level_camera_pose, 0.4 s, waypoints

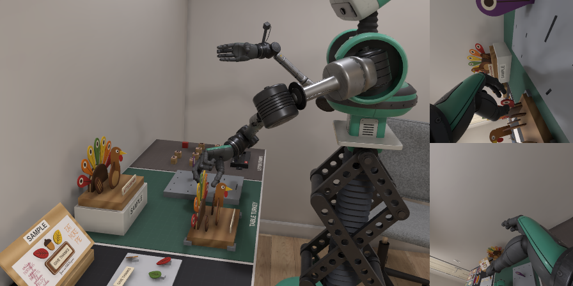R 80 131 1627, -37 1 -93, -93 5 37, 96, tips 15 -12 123, 21 106 124, 4 106 125, -13 107 122, -28 104 102. L 2 499 1166, -12 55 -83, 99 9 -9, 24, tips 15 -27 124, 24 -66 125, 6 -66 126, -10 -40 66, -22 -39 59. Base. Camera 589, 2 30 95, 100 -5 0
R520533657463501407407505537096t500500500i500500500m500500500r500500500l500500500 L500625541488555417599509491024t500500500i500500500m500500500r500500500l500500500 B500500500

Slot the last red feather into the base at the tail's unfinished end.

L509610551478560423597513482024r500500499 B499500500
